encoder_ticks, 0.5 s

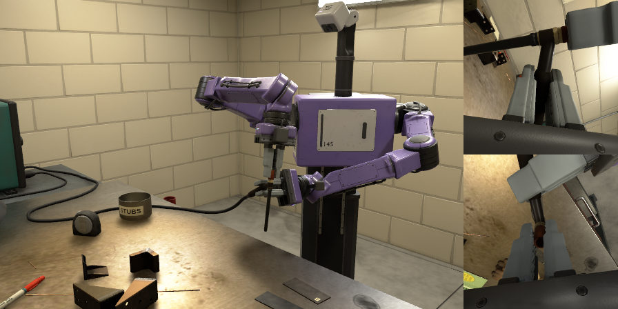R joints 127 52 64 98 67 103 171, 555 -278 195, 23 -10 -97, -30 94 -17, 13. L joints 78 -9 75 75 150 -50 22, 526 -304 146, 62 -77 18, -46 -17 87, 17. Torso joints 751. Camera 1591 -329 479, -97 -5 -22, -5 100 -1
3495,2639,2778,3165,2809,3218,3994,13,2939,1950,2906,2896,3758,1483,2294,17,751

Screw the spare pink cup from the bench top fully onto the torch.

3509,2637,2780,3165,2812,3234,3985,45,2937,1949,2907,2896,3758,1476,2291,0,751
